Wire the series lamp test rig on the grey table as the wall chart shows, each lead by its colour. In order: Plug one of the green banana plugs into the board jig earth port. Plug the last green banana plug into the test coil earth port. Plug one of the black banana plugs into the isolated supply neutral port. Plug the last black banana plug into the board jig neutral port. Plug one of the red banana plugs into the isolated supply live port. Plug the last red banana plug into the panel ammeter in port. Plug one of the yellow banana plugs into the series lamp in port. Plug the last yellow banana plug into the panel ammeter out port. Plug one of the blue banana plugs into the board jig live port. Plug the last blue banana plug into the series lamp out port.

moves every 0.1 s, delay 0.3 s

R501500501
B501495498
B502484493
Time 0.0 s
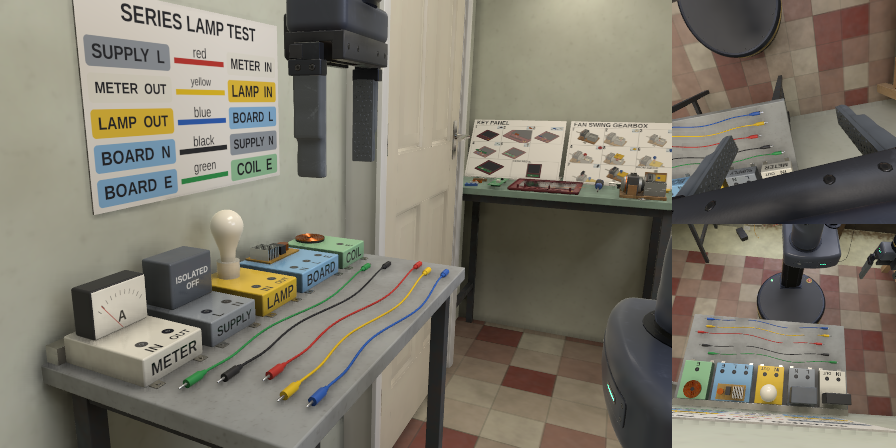C513 R501512371499600500463500407110e580426381

R501499502 B503469487
B504455482
B505447479
B505445478
B504450479
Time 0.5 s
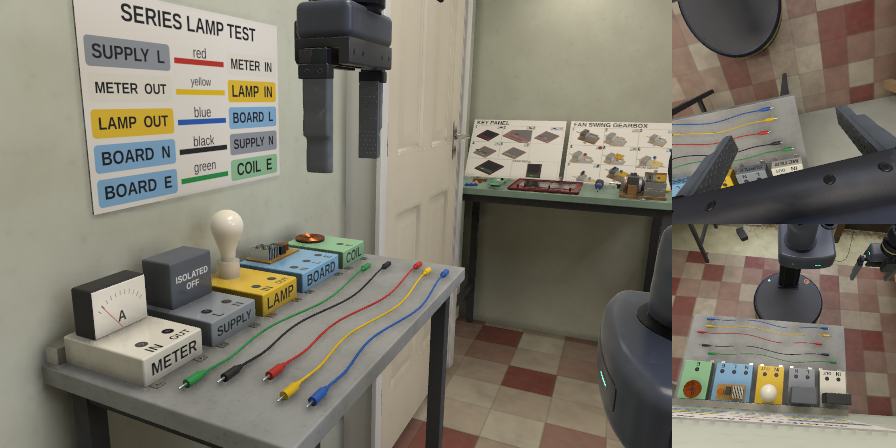C513 R504512386499600500460500408110e584426394

B504457482
B503470488
B502484494
hold
hold
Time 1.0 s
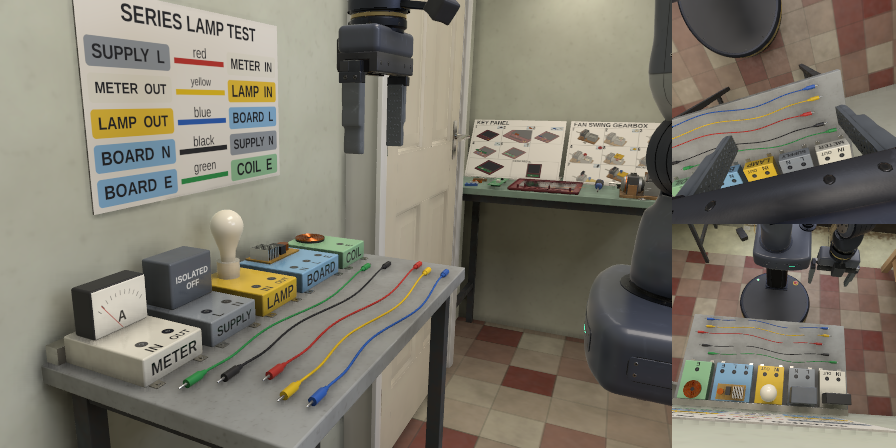C513 R512512419499600500454499411110e593426421

hold
hold
hold
R501501501
R501505500e500505500
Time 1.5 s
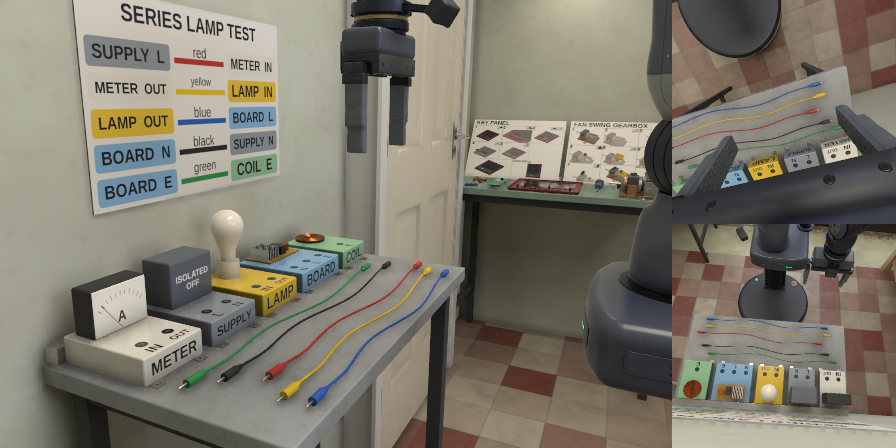C513 R512512419499600500453500412110e593426421

R501510500e500511500
R501514501e500516500
R501518501e500519500
R501522501e499521500
R500526500e498521500
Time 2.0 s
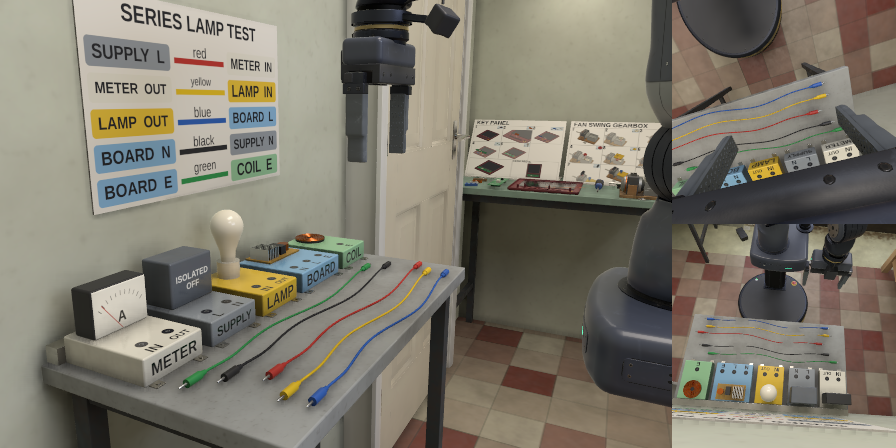C513 R513516419499600500453500412110e593430422

R500523500e499521500
R501521501e500521500
R501520501e501521500
R501520501e500521500
R501520500e500521500
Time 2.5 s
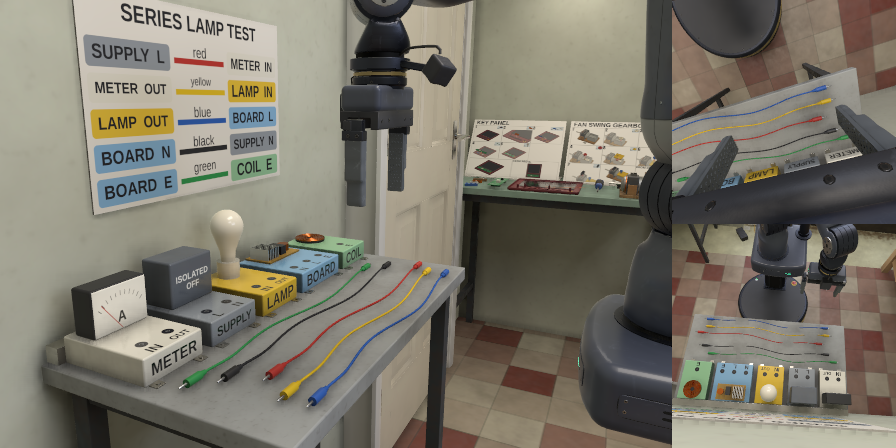C513 R512529419499600500453500412110e592442422

R501519500e500521500
R501520500e500521500
R501521501e500521500
R501520501e500521500
R500520501e500521500
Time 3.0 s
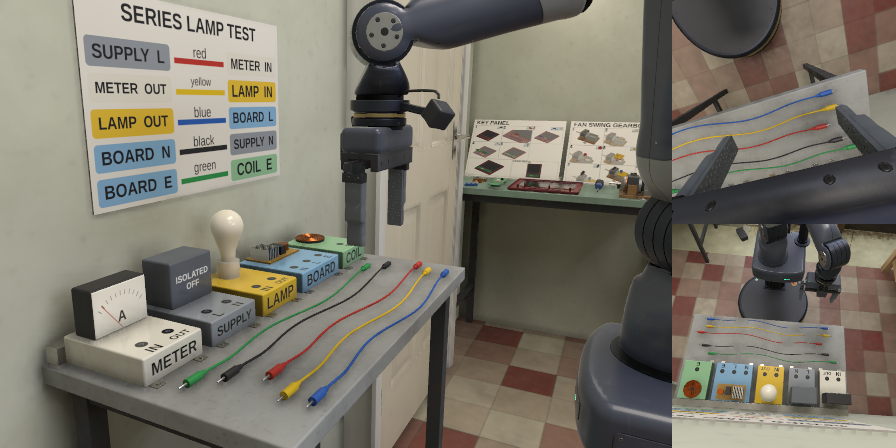C513 R513541419499600500453500412110e592453422

R500520500e500521500
R501521500e500521500
R501519501e500520500
R501518501e500520500
R501520501e500521500
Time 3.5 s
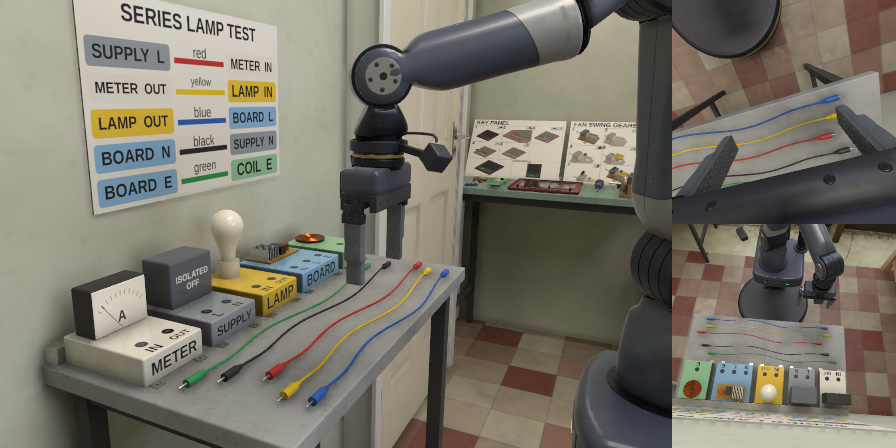C513 R513553419499600500453500412110e592465422

R500521500e500521500
R500521500e500521500
R501520500e500521500
R501519501e501520500
R501518501e500520500
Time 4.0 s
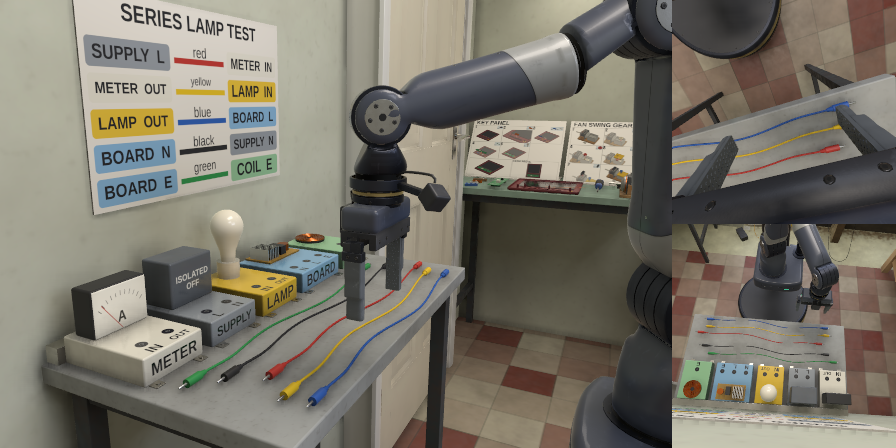C513 R512564419499600500453500412110e592476422

R500516500e501520500
R500511500e502517500
R501506501e501510500
hold
hold
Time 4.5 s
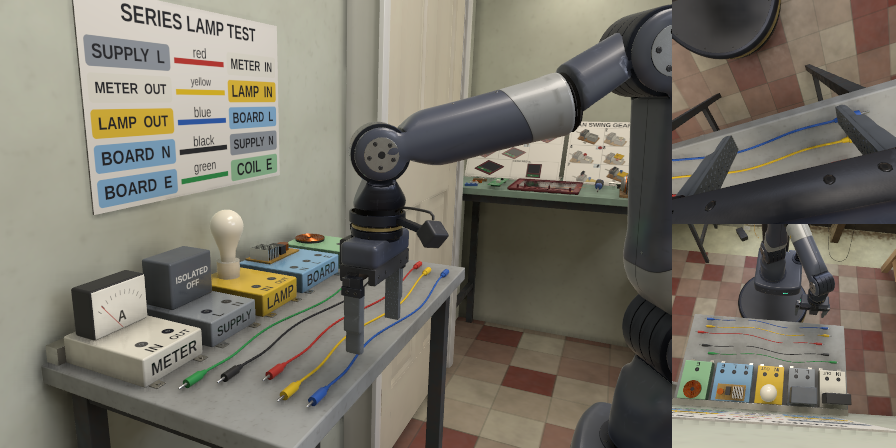C513 R512573419499600500453500412110e593487422

hold
R501501500
hold
R500500504500499499460
R500498515501494497460
R500497528502489495460
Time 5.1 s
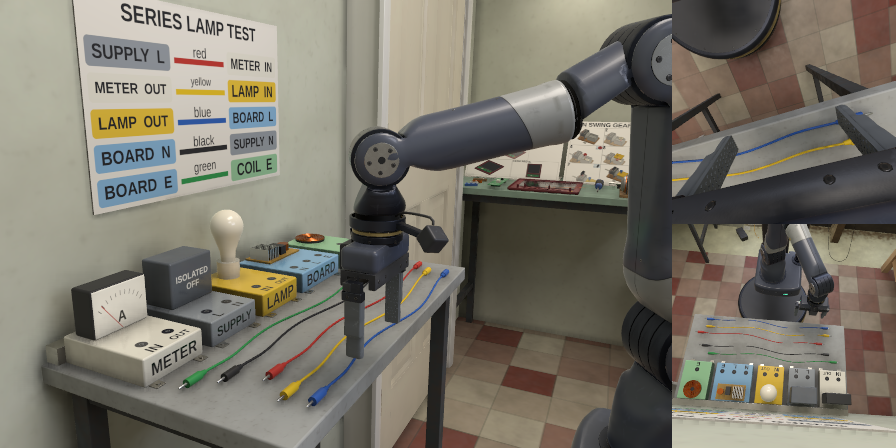C513 R513574419499600500453500412110e593487422

R501496541502484492460
R500495551503480489460
R500494554504478488460
R500494556504476488460
R500494557504476488460
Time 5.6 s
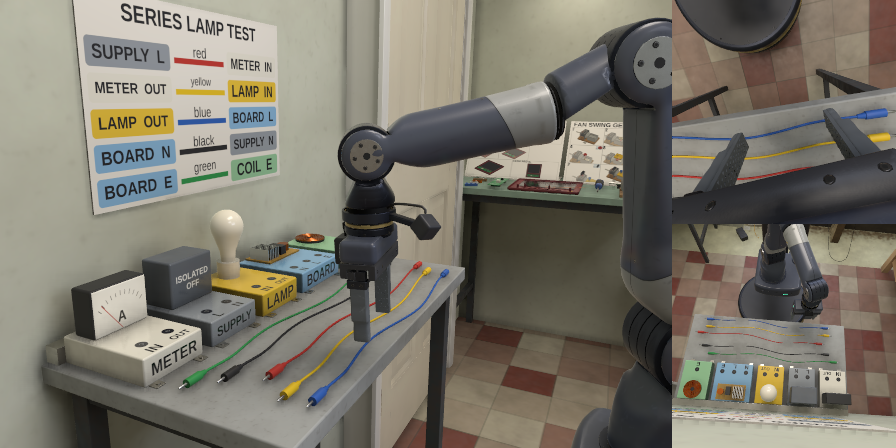C513 R513572436511599505476507403072e587489425

R500494555505476488500
R500493555505476488500
R499493555505476488500
R498493557505476487500
R498493557504476487500
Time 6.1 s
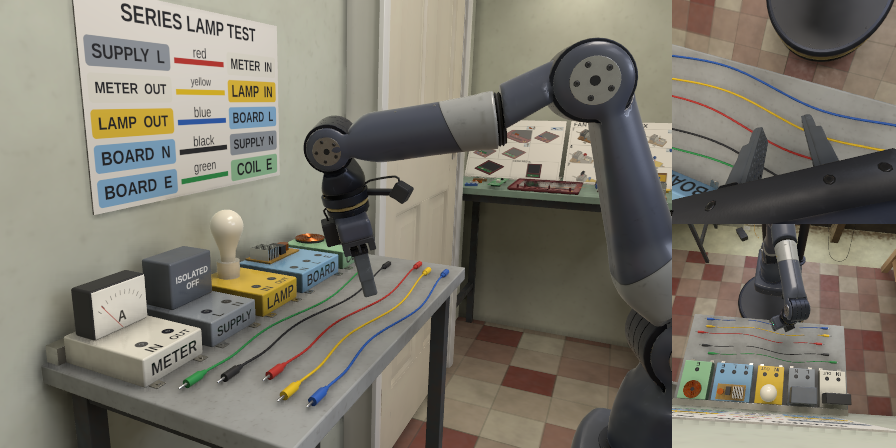C513 R513569463526595519518514403031e576494433

R498494557504477488500
R498495558505477489500
R497499558505476489500
R497505555504477489500
R497511548504480490500
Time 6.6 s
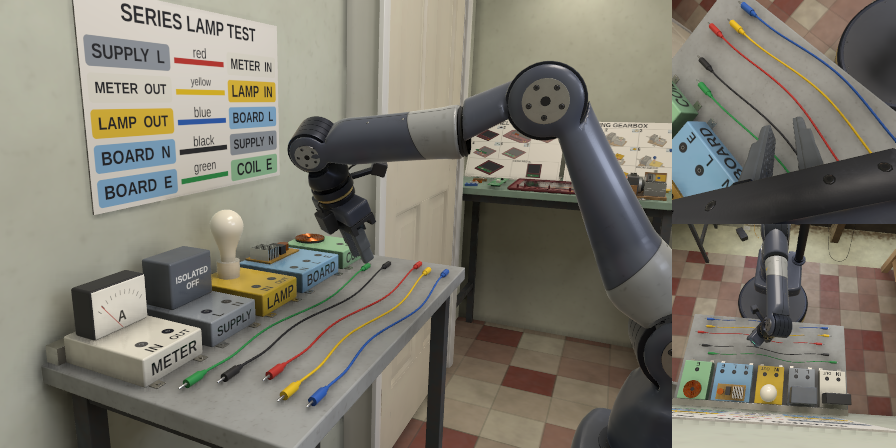C513 R512566495535585539561511421023e568500442

R497514539503484492500
R498513528503488495500
R499509519502492497500
R499504509
R500501503501498500500
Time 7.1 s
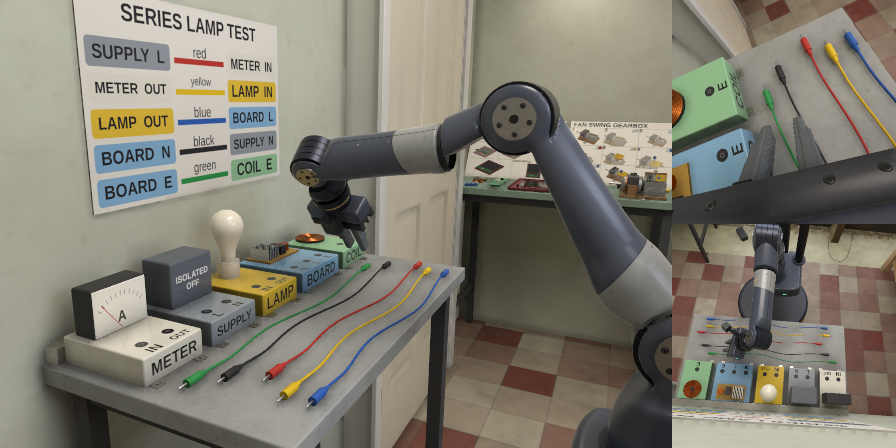C513 R511570520533576556585501448023e564506450

hold
R501499499500500500500
hold
hold
hold
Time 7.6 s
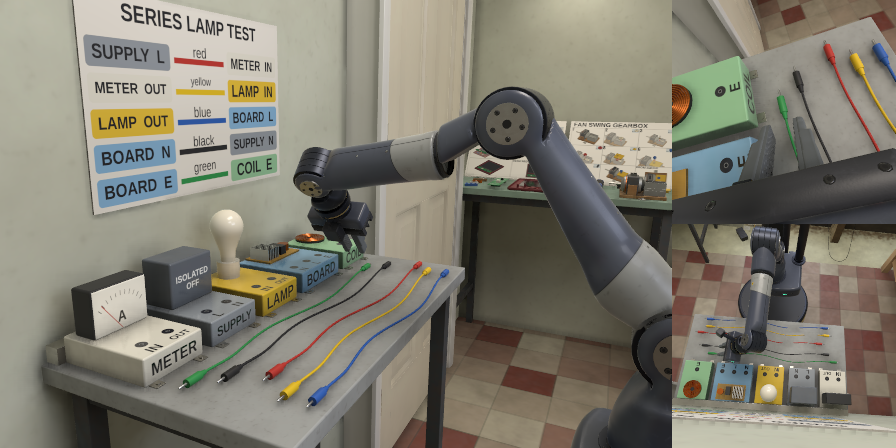C513 R510572524531574559588500453023e563506450

hold
R502499500
R502498499
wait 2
R501500500
hold
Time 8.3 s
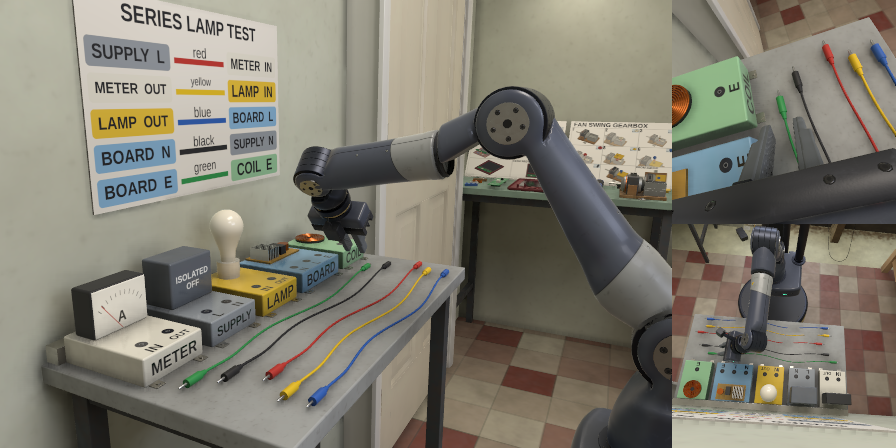C513 R510572524532574559588500453023e564506450

R503503506
R506508513
R510512520500499500500
R512515524
R511518522500499501500
R507519515
R504515507
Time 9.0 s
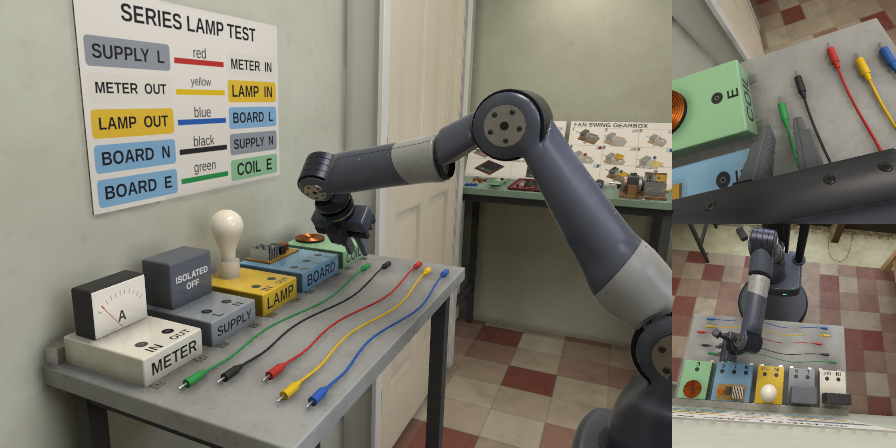C513 R514577532531574559589499454023e564508454

R502512502
R501507500
hold
hold
hold
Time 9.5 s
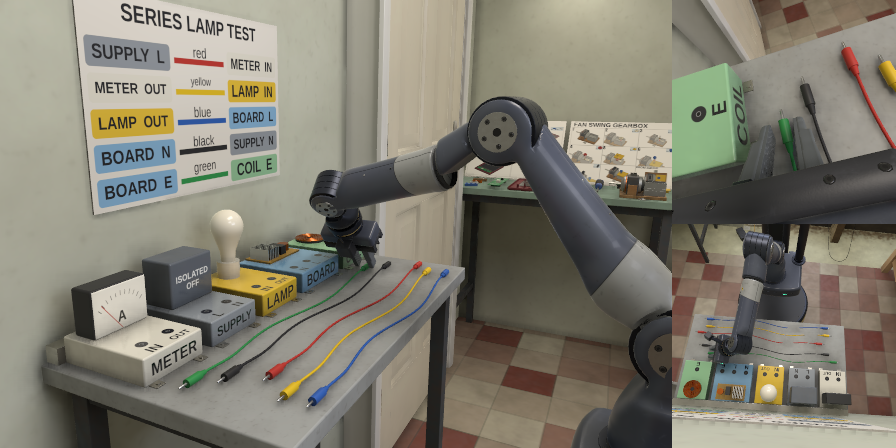C513 R516585536530575559589500454023e563510457

R501500500
R501502500
R501503500
R501499500
hold
hold
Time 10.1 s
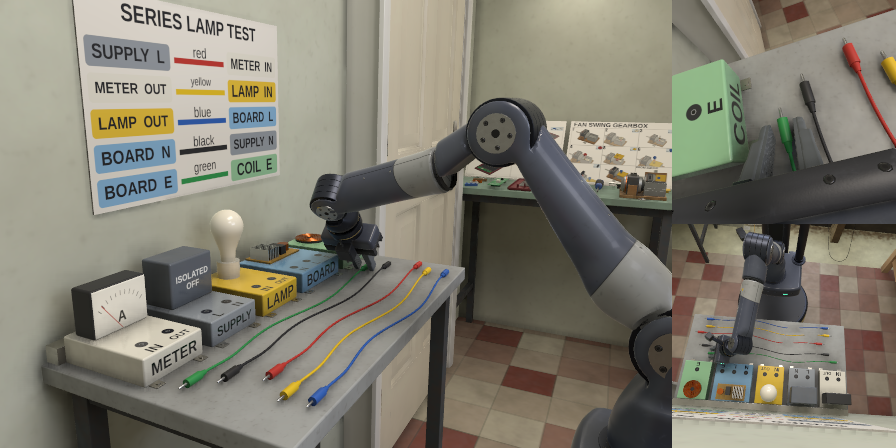C513 R516585536530575559589500454023e563510457

hold
hold
hold
R500499499500500500477
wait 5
R501498500
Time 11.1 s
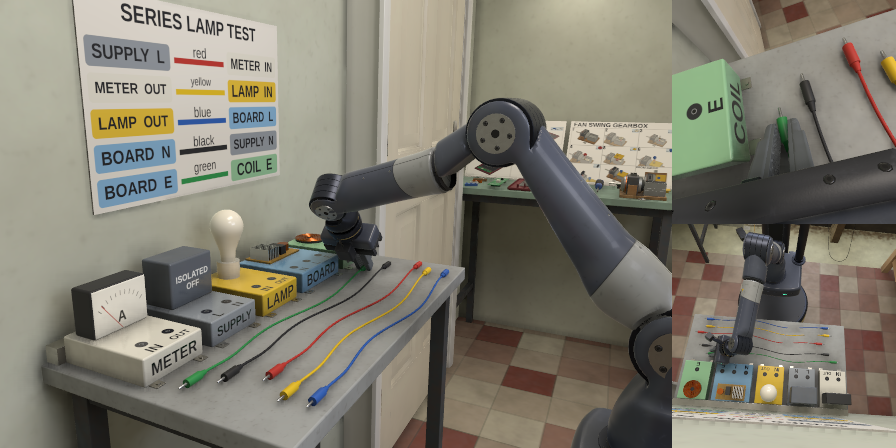C513 R516585536530575559589500454011e563510457

R500488499500502502500
R499477499498504506500
R497472497496508512500
R494473495494513517500
R491477493493515520500
R491481493493516521500
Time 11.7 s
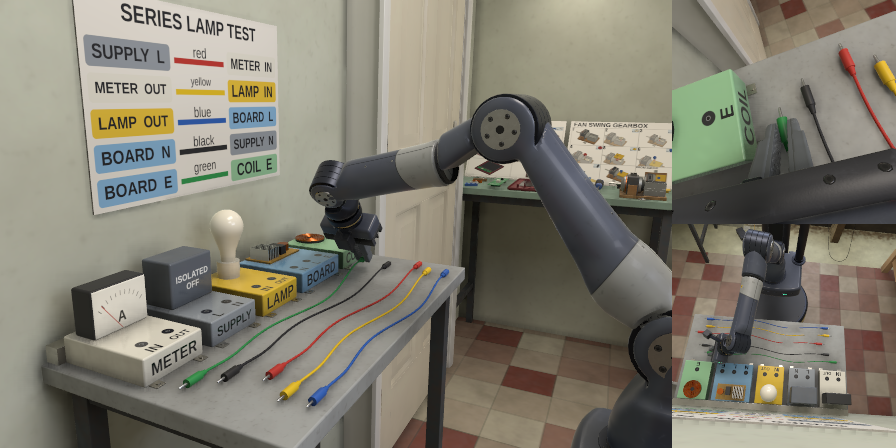C513 R515577535527579555585507448011e566507457

R491482493493516521500
R490482493493516521500
R490481494493516522500
R490482494493516522500
R489481493493516521500
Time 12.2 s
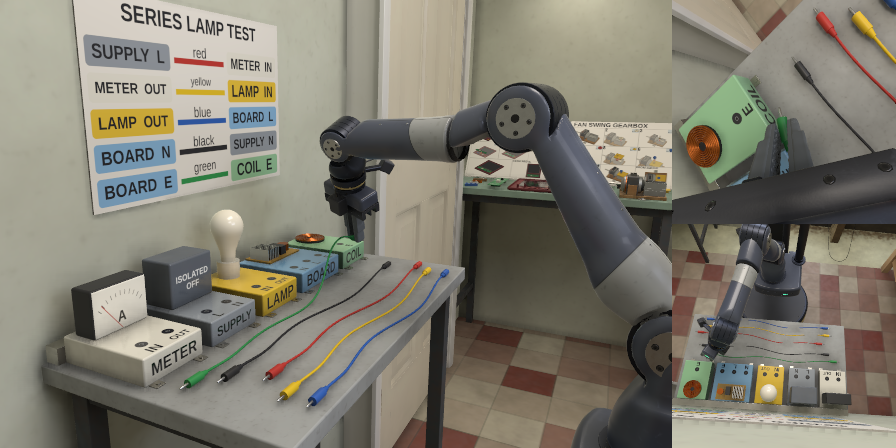C513 R509566532507592539559528424011e571504457

R488481493493516521500
R486481493493516522500
R487482494493515522500
R487483494493516522500
R488488495493516521500
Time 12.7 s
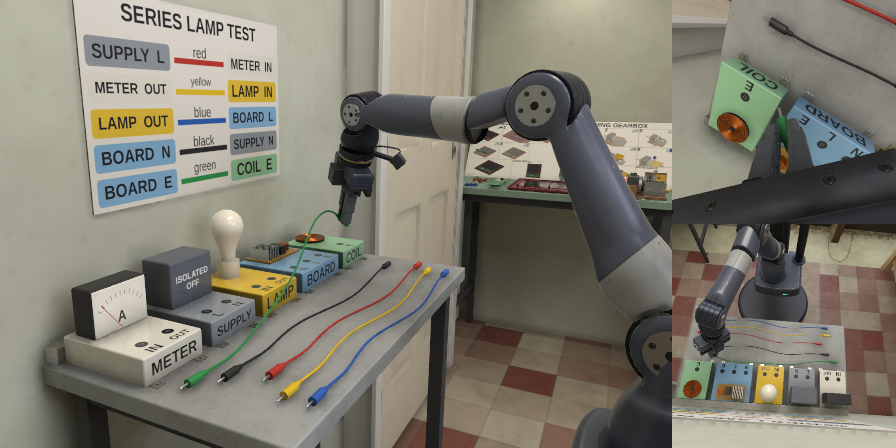C513 R502557528479593529520533408011e578499455

R489497497493515521500
R490506500493515522500
R490514502493516521500
R491518503493516520500
R493520503494513518500
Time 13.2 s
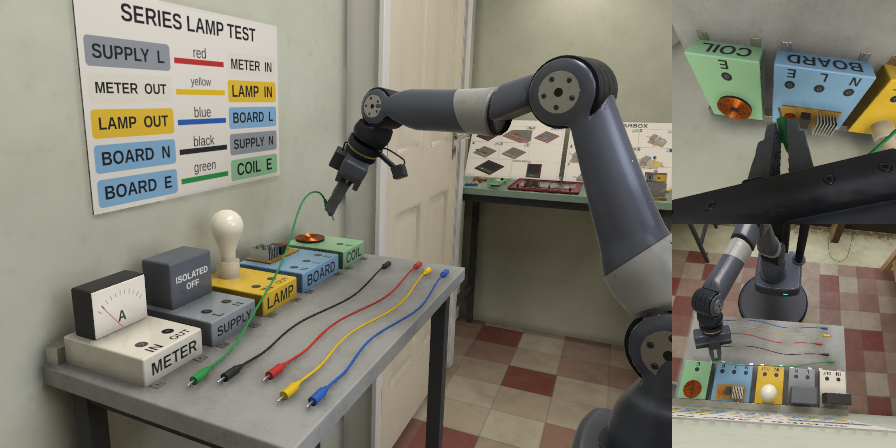C513 R495554527448580528476518405011e585495452

R494522503495511515500
R496522503497507510500
R497520502499503504500
R499511501
hold
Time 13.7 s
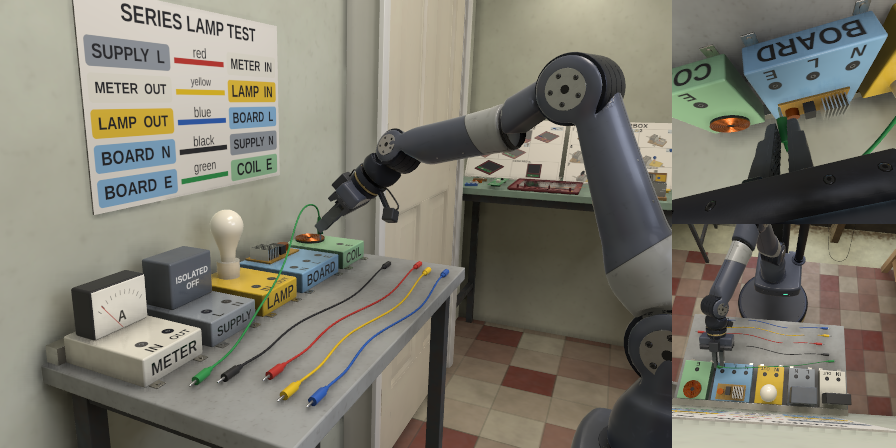C513 R491565529434568533455500411011e585495452

hold
hold
R500500500
R500502500
R500504500
R500505500
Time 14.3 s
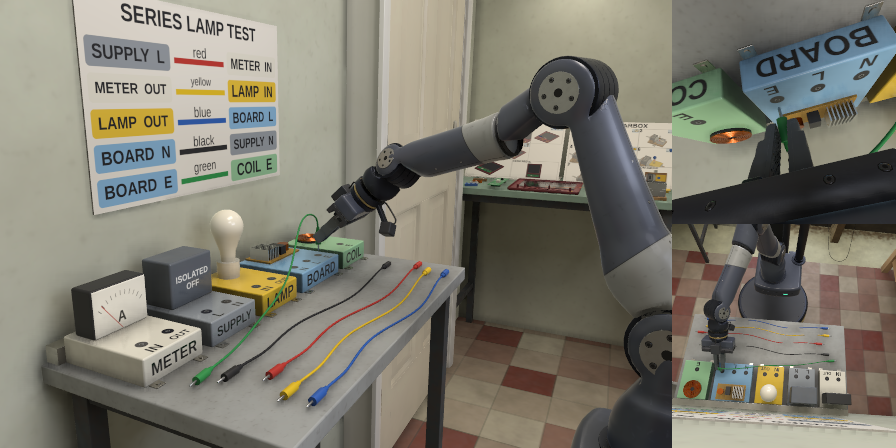C513 R491568529434567534454500411011e584496453

R500505500
R501505500
R501505500
R501505500
R501505500
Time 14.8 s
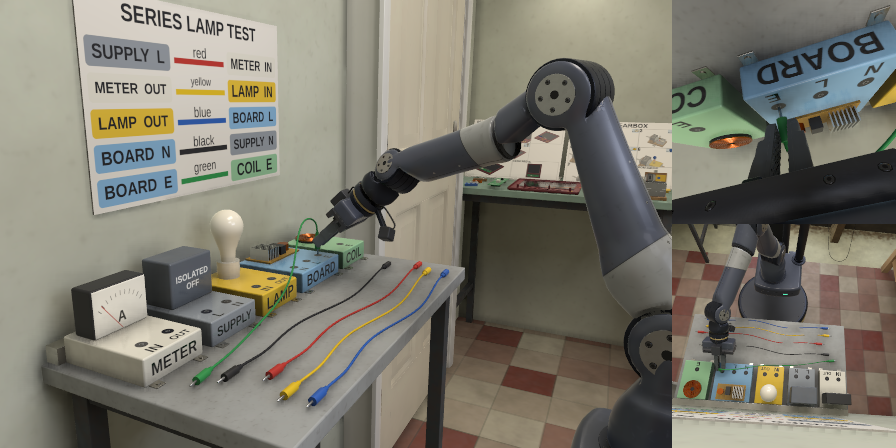C513 R491571529434567534454500411011e583497454

R500506500
R500507500500500500500
R500508499
R500510500
R500511500
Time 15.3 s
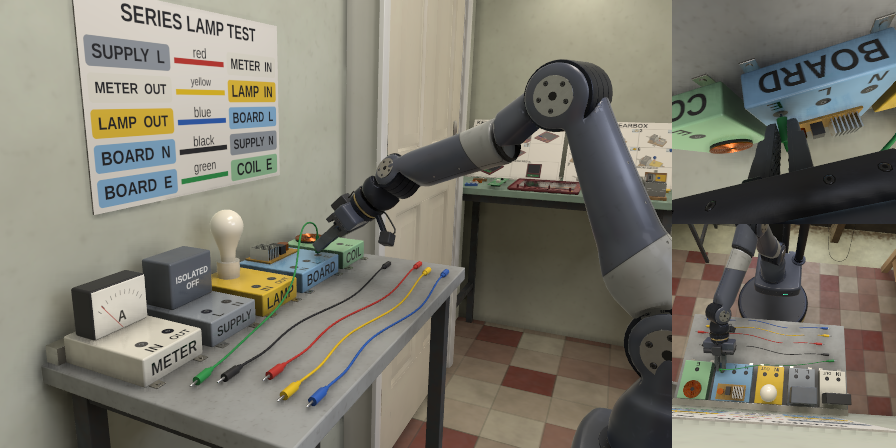C513 R491572529434567534454500411011e583497455

R500510500
R500512500
R500515500
R500517499
R500519499
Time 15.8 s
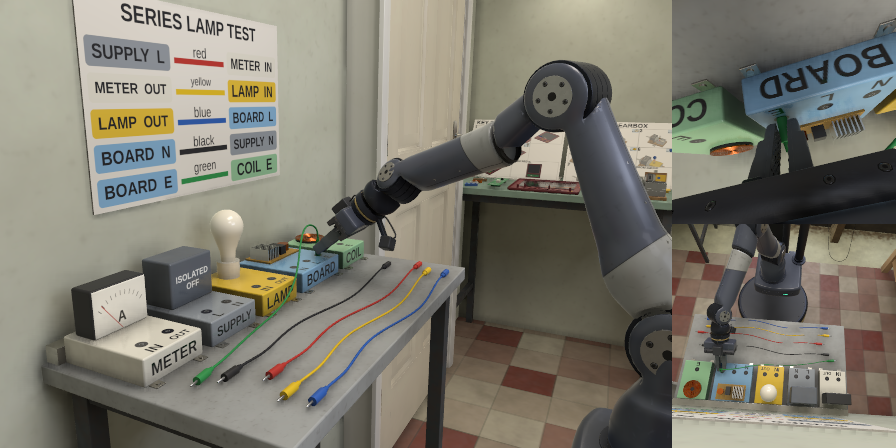C513 R491574529433565535454501411011e583497455

R500501500499500498500
hold
hold
hold
hold
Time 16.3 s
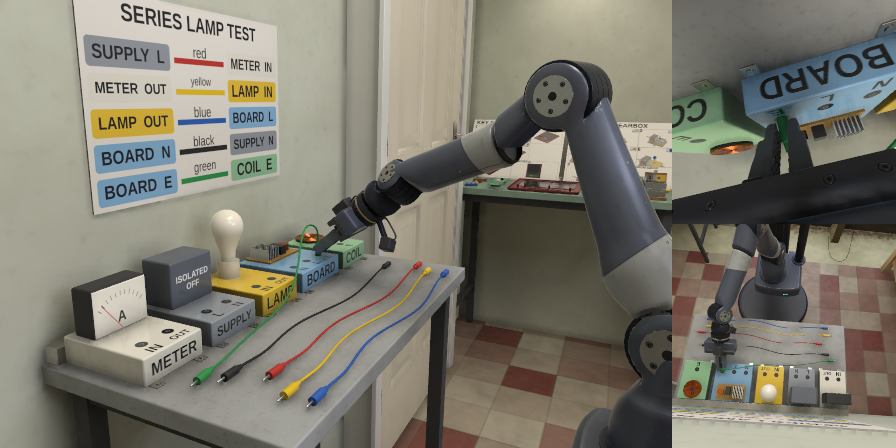C513 R491574529433566535454501411011e583497455

hold
R500500500499500499500
R500498500
R500498500499500499500
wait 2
R501499500
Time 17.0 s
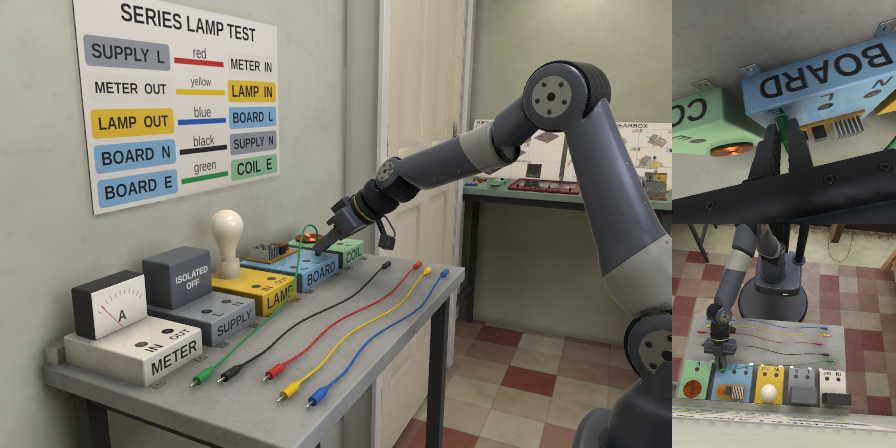C513 R491574529434567534454501411011e583497455

hold
hold
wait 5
R501499500500500500511
hold
hold
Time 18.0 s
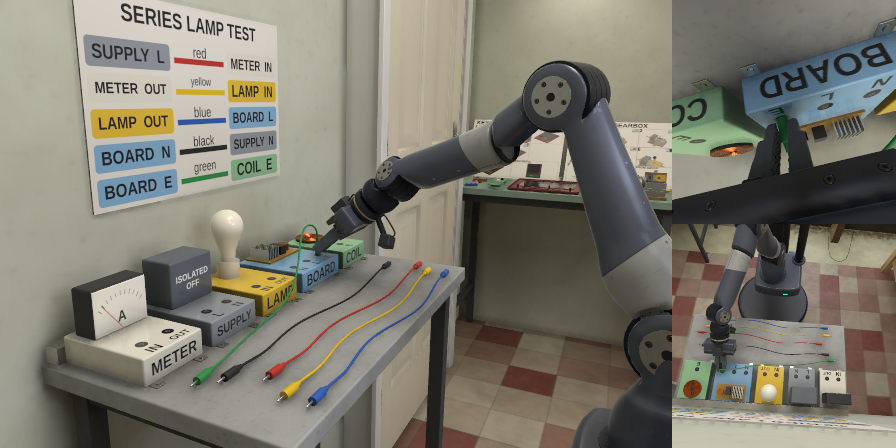C513 R491574529434567534454500411011e583497455

hold
hold
R505494497
R511485493498501499500
R514476484493504498500
R513469472488509495500
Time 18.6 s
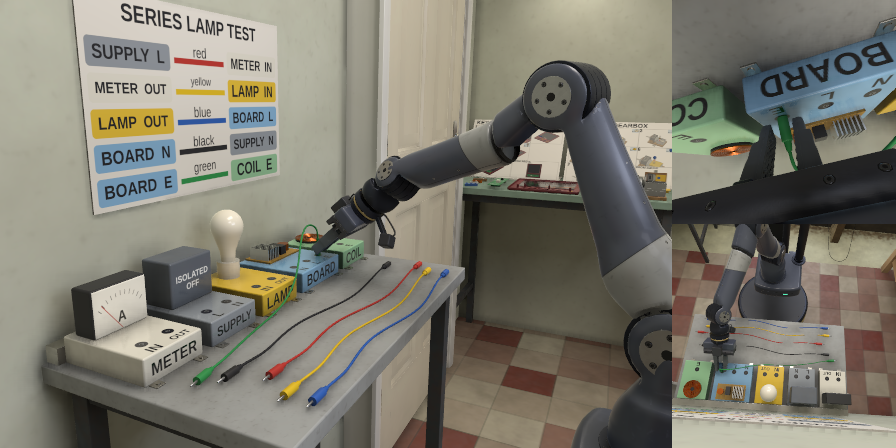C513 R491573529434567534454500411022e584497454

R508469463484512493500
R502473459481514492500
R497478457479515491500
R494481455479515490500
R490487453479515490500
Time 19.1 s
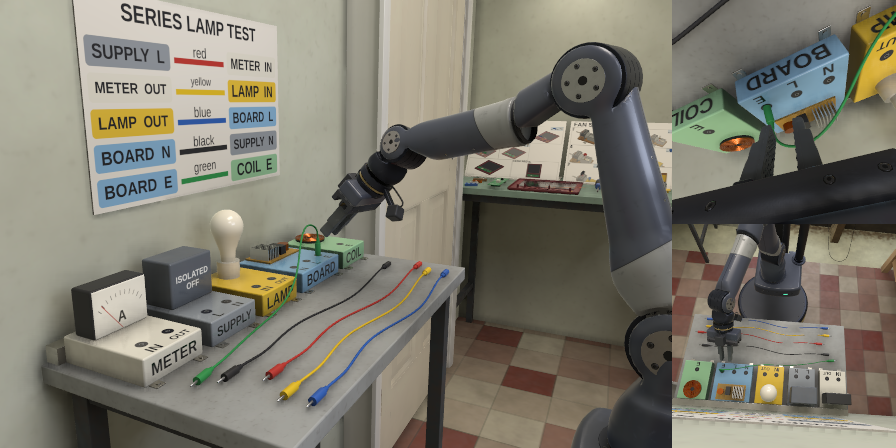C513 R496558513446580526439485422022e590491444

R486496453479515491500
R482504453479515492500
R480509454479515491500
R479510454478515491500
R478510455479514492500
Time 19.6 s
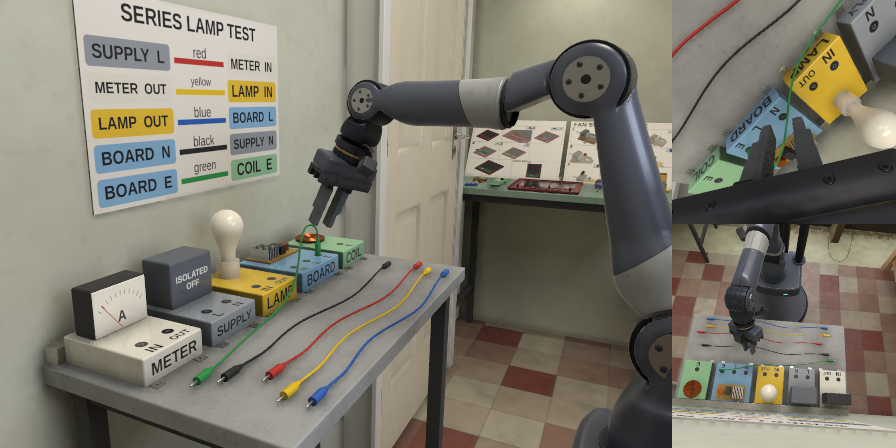C513 R491553491464593507419472448022e582493442

R478509455479514492500
R479509454479515492500
R479509455479515492500
R478508454479515491500
R478510454479515492500
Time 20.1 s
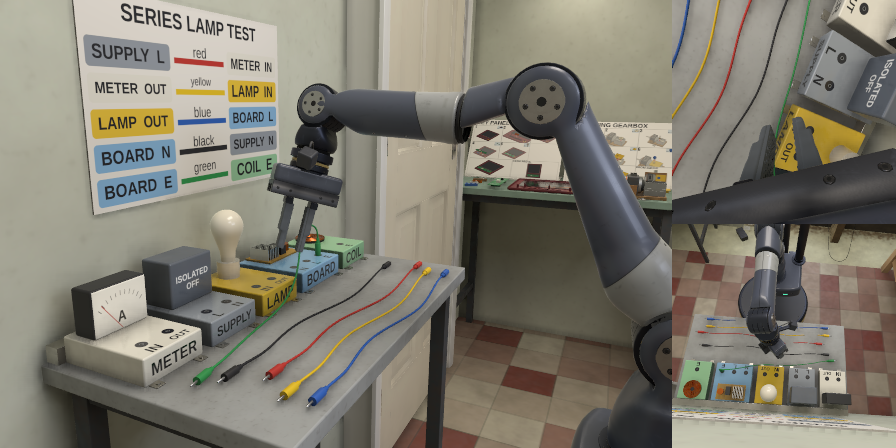C513 R478559466477595477405473485022e567501444

R480512453480514492500
R483514457481513493500
R486515462484512494500
R491513470487509495500
R494510477490507497500
